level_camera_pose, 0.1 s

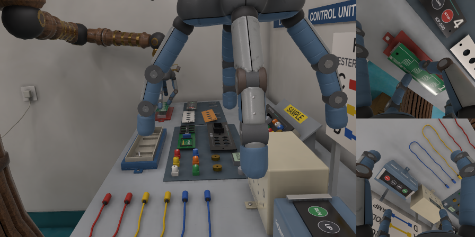R 63 98 322, 0 100 0, 8 0 100, 195, tips 0 -110 179, 109 0 179, 0 109 179, -109 0 179. L -91 297 1346, 0 100 0, 100 0 -6, 30, tips 0 24 180, 139 0 164, 0 -27 180, -137 0 165. Base. Camera 351, -2 28 96, 100 7 0
R516524330500600500508500600195t500500500i500500500m500500500r500500500 L477574586500600500600500494030t500500500i500500500m500500500r500500500 B500500500

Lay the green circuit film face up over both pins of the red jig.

L477575586500600500600500494015t500494497m500508496r499500499
